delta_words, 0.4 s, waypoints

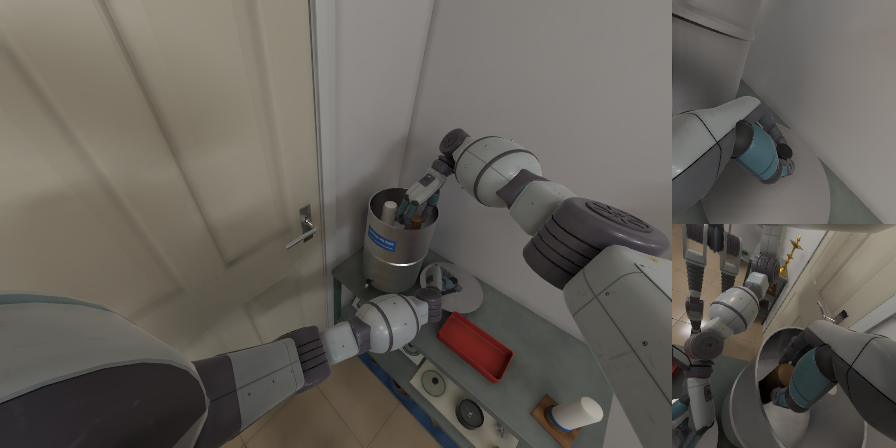R 262 538 617, 0 100 0, -91 0 -42, 41, tips 23 27 153, 31 89 154, 6 88 155. L 457 814 570, 82 54 20, 23 0 -97, 11, tips 22 -36 153, 23 -80 154, 9 -56 78. Base. Camera 856, 0 67 74, 100 0 0

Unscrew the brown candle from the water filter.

R up 4 cw 13 tipright 1 open 3t500499500i500501500m500501500 L down 1 near 1 tipaway 0 close 11t502471490i505528490m500500500 B500500500
